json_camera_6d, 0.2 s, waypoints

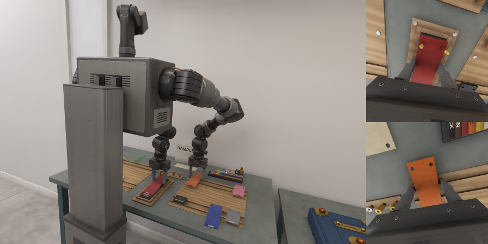R 84 333 1188, -7 98 21, 93 14 -35, 68. L -133 321 1072, -7 98 20, 93 14 -34, 57. Base. Camera 1437, 7 -98 -21
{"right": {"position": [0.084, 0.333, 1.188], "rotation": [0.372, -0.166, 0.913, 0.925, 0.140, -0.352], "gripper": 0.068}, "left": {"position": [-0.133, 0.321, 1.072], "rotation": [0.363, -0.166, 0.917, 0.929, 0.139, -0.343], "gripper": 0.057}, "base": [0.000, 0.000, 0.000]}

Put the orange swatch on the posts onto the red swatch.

{"right": {"position": [0.084, 0.333, 1.188], "rotation": [0.372, -0.167, 0.913, 0.925, 0.140, -0.352], "gripper": 0.068}, "left": {"position": [-0.134, 0.327, 1.073], "rotation": [0.364, -0.168, 0.916, 0.929, 0.137, -0.344], "gripper": 0.047}, "base": [0.000, 0.000, 0.000]}
